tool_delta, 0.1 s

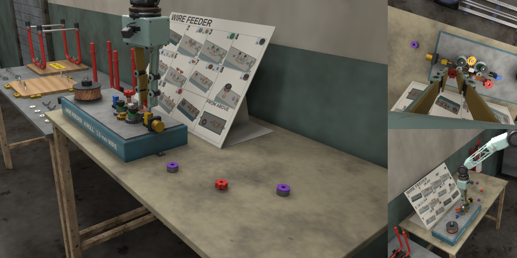R -135 344 1076, 0 100 0, -72 0 69, 28. Base. Camera 1308, 0 38 92, 100 -1 0

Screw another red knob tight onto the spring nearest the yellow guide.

R499501500500500541472 B500500500
